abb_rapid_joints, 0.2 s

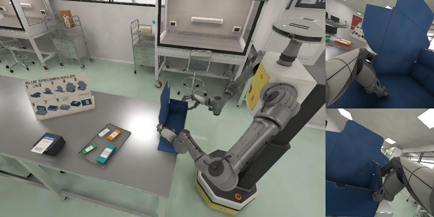R joints 10 30 -66 116 -57 -75 99, 501 -81 105, 68 12 -72, 73 -23 65, 62, tips 12 13 134, 23 91 136, 6 92 135, -12 91 131. L joints 33 54 -67 104 128 16 -10, 595 119 33, 17 -85 -49, -97 -5 -24, 88, tips 10 0 135, 24 -105 135, 6 -104 135, -12 -99 131. Torso joints 783. Base. Camera 427 873 894, 20 -72 -66, -96 -29 3
T_ROB_R: MoveAbsJ [10.1,29.6,-65.9,116.3,-57.5,-75.0,99.2], vmax, fine, tool0;
T_ROB_R: g_MoveTo 62.5;
T_ROB_R: Set_thumb [12.4,13.2,134.3];
T_ROB_R: Set_index [23.5,91.4,136.0];
T_ROB_R: Set_middle [6.3,92.3,135.3];
T_ROB_R: Set_ring [-11.7,91.0,131.4];
T_ROB_L: MoveAbsJ [33.0,53.9,-67.1,103.9,127.5,15.7,-9.8], vmax, fine, tool0;
T_ROB_L: g_MoveTo 88.2;
T_ROB_L: Set_thumb [10.3,-0.5,134.6];
T_ROB_L: Set_index [24.3,-105.4,135.3];
T_ROB_L: Set_middle [6.5,-104.4,135.4];
T_ROB_L: Set_ring [-11.6,-98.9,131.2];
Set_torso [783.4];
Set_base [0.0,0.0,0.0];

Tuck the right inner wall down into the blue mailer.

T_ROB_R: MoveAbsJ [11.1,31.4,-65.5,117.0,-54.6,-71.9,99.4], vmax, fine, tool0;
T_ROB_R: g_MoveTo 64.2;
T_ROB_R: Set_thumb [12.4,14.2,135.3];
T_ROB_R: Set_index [23.0,93.2,136.9];
T_ROB_R: Set_middle [6.3,95.6,135.3];
T_ROB_R: Set_ring [-11.7,97.0,131.4];
T_ROB_L: MoveAbsJ [32.0,53.3,-66.4,103.6,126.0,15.9,-9.9], vmax, fine, tool0;
T_ROB_L: g_MoveTo 90.0;
T_ROB_L: Set_thumb [8.9,2.2,134.1];
T_ROB_L: Set_index [25.0,-103.9,135.7];
T_ROB_L: Set_middle [6.5,-103.7,135.4];
T_ROB_L: Set_ring [-11.6,-99.5,131.2];
